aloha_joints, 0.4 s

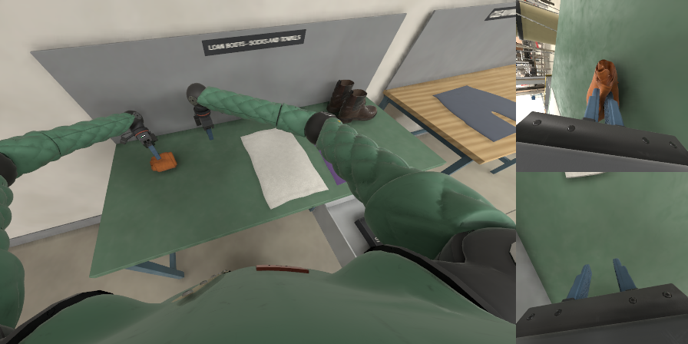R joints 67 10 -76 79 65 -94 -42, 822 141 320, 0 0 -100, -96 -29 0, 40. L joints 72 47 -97 65 125 -100 -43, 768 411 248, -65 -41 -64, 55 33 -77, 11. Torso joints 788. Base. Head -8 54. Camera 142 -5 915, 57 -9 -82, -14 -99 1
[1.265, 0.817, -1.698, 1.139, 2.174, -1.749, -0.758, 0.10, 1.167, 0.176, -1.324, 1.384, 1.139, -1.647, -0.727, 0.37, 0.788, 0.000, 0.000, 0.000, -0.140, 0.942]

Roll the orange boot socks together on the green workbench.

[1.265, 0.816, -1.699, 1.139, 2.172, -1.749, -0.756, 0.05, 1.166, 0.176, -1.324, 1.383, 1.139, -1.647, -0.729, 0.37, 0.788, 0.000, 0.000, 0.000, -0.141, 0.942]
